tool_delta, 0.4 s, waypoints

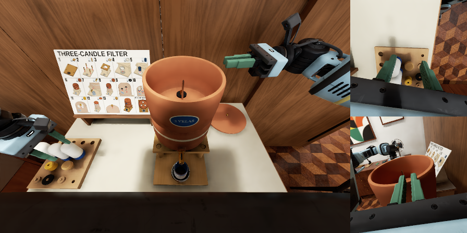R 157 164 338, -100 6 -2, -2 0 100, 11. L -398 381 165, 13 99 -2, -19 1 -98, 50. Base. Head 0 51. Camera 557, 0 78 63, 100 0 0

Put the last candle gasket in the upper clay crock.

R500500500 L392568578495499543500
